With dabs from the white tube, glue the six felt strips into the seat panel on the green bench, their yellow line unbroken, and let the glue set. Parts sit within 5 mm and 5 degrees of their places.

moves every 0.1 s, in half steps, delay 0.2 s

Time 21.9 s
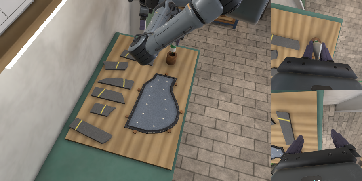C550 R520745580495600499512502599094e601690561 L562740532510594531596500471027e516675446

L498536498
L500532500
L500528500
L500522500500500500529
L500514500
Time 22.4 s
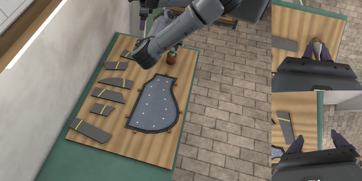C550 R520745580495600499512502599094e601690561 L561749532510594531596500471027e519677443

hold
hold
hold
hold
hold
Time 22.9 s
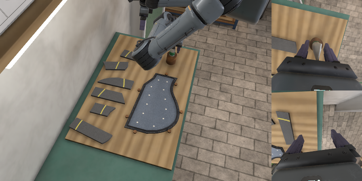C550 R520745580495600499513502599094e601690561 L561751532510595531596500471056e519677443

hold
L499488496
L497474490
L494450483
L493430477500500500520
L486416472500498500500
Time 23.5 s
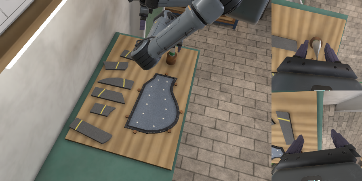C550 R520745580495600499512502599094e601690561 L561747531510594531596500471056e518676442

L477414465498492500500e450444502
L449442460498472500500e443426483
L420476456498452500500e463438446
L407498451500442498500e490460423
L405508452500440500500
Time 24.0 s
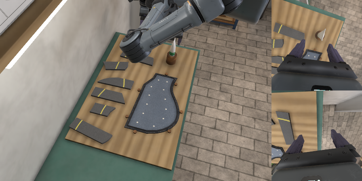C550 R520745580495600499512502599094e601690561 L549728520503595532600500492076e506661435

L403518454500440500500e515486426
L406530456500440500500e522492433
L412544455500444502500
L416550456500446502500
L418554458500448502500
